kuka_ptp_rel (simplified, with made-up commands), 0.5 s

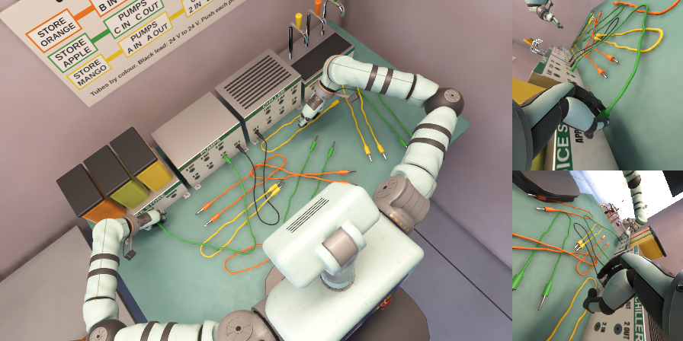R joints 43 86 -28 107 144 -83 -42, 445 -303 147, 12 1 -99, 1 100 1, 13, tips 15 22 91, 14 57 92, 5 37 62. L joints 74 72 -75 83 147 -65 -66, 541 270 50, 13 -2 -99, 1 100 -2, 9, tips 13 -28 104, 19 -50 105, 4 -50 106. Torso joints 211. Base. Camera 54 115 1104, 36 -17 -92, -64 -76 -10

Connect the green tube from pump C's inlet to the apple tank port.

R: PTP_REL {A1 0.12, A2 -0.11, A3 -0.09, A4 -0.09, A5 -0.04, A6 -0.08, A7 0.07}
R: GRIP(13.1)
L: PTP_REL {A1 0.30, A2 -1.58, A3 0.31, A4 -2.95, A5 0.70, A6 -1.56, A7 -0.38}
L: GRIP(0.0)
L: SET_middle({middle_x -0.2, middle_y 1.8, middle_z -0.7})
